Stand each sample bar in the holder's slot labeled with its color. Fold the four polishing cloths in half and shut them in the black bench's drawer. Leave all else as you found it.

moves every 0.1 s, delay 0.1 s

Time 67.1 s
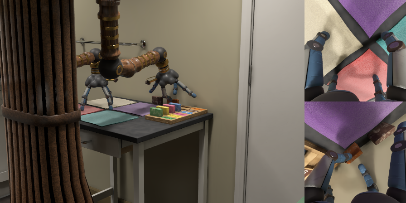C512 R528609821527587542547450573035t500473679i643500660m500528679r356500659e452555704 L421622819500600500575500434195t500610679i610500679m500390679r390500679e356558737

R501505500
R501505500m500501500
R500505500
R500505500
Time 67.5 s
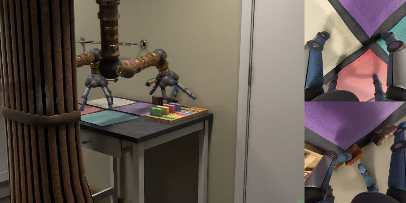C512 R528612821528587541548450572034t500473679i643500660m500526678r356500659e452555704 L421622819500600500575500434195t500610679i610500679m500390679r390500679e356558737

R500505499m499503501
R500505499m499504501
R500505499e497499505
R500505499m500504501
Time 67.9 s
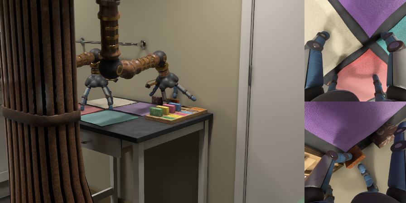C512 R528614821528587541548450572034t500473679i643500660m500526678r356500659e452555704 L421622819500600500575500434195t500610679i610500679m500390679r390500679e356558737

R500506500m500505502
R501506500
R501505500
R501505499m499506502
